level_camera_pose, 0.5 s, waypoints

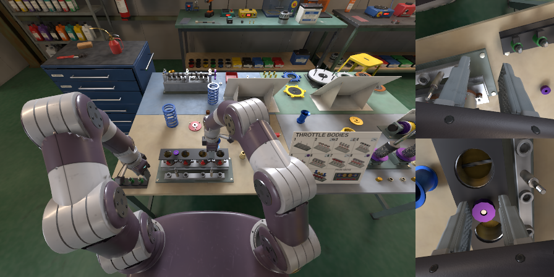R 20 696 451, 0 100 0, -2 0 -100, 37. L -291 669 315, 0 100 0, -91 0 42, 38. Base. Head 0 52. Camera 1604, 0 79 61, 100 0 0
R505674363500600500498500400037 L427667329500600500409500542038 B500500500 E500500

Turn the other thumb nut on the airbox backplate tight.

R505674363500600499587499450037 E501500
